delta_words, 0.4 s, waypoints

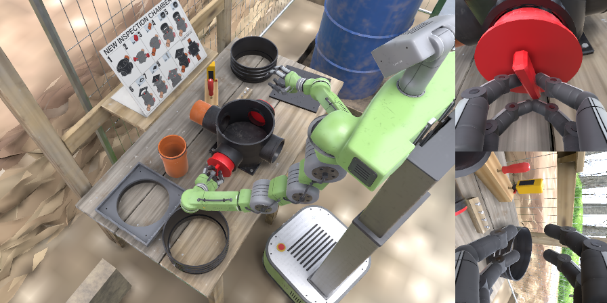R 206 1182 1189, -71 35 62, -23 -94 26, 32, tips 18 -24 147, 18 24 147, -18 24 147, -18 -23 146. L -51 1395 807, 34 51 79, 79 28 -54, 9, tips 19 10 145, 18 -14 145, -18 -3 142, -18 7 144. Base. Camera 1474, 0 83 55, 100 0 0

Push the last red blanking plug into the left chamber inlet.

R right 0 close 1i500500500m500500500r500500500 L right 5 away 8 tipaway 0 close 9t499474484i503538476m500528480r500469478 B500500500
